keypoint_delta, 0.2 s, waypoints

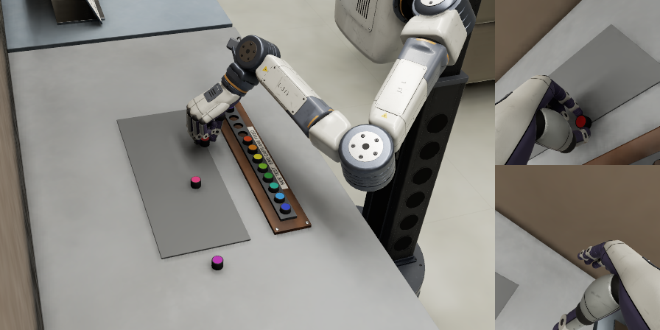R -222 550 1284, 0 100 0, -94 0 -33, 96, tips 15 -12 123, 21 106 124, 4 106 125, -13 107 122, -28 104 102. L -48 862 1141, 0 100 0, 94 0 33, 9, tips 15 -30 125, 15 -63 126, 6 -43 74, -10 -40 66, -21 -39 59. Camera 887, 3 63 77, 100 -5 0

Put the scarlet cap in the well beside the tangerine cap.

R500500500 L500498500492500497508500503t501496499i502507497m500500499r500500499l501500500
